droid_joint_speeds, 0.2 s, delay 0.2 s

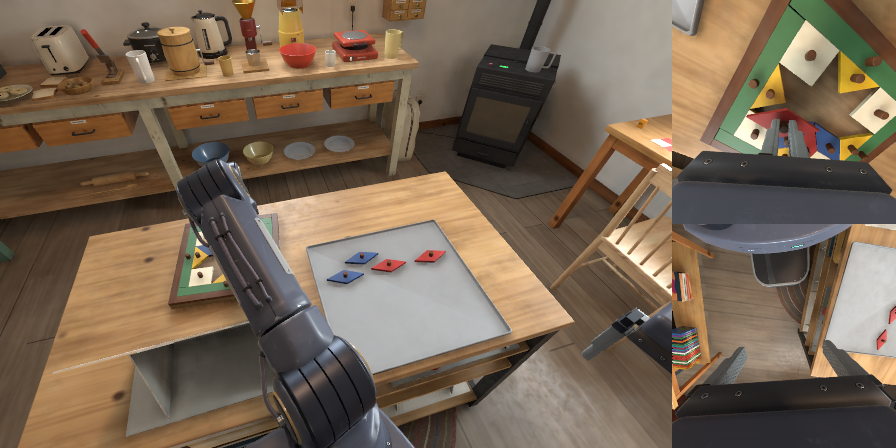R joints -45 24 -4 87 -13 83 45, 377 3 398, 0 0 -100, 0 100 0, 110. L joints 99 49 21 54 -20 59 22, 69 780 76, 0 0 -100, -98 -20 0, 12. Torso joints 587. Base. Head 62 46. Camera 9 72 802, 33 61 -72, 88 -47 0

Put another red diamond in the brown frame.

[0.00, 0.00, 0.00, 0.00, 0.00, 0.00, 0.00, 0.00, -0.02, 0.08, -0.03, 0.02, -0.01, -0.10, 0.01, 0.93, 0.000, 0.000, 0.000, 0.00, 0.00, 0.00]
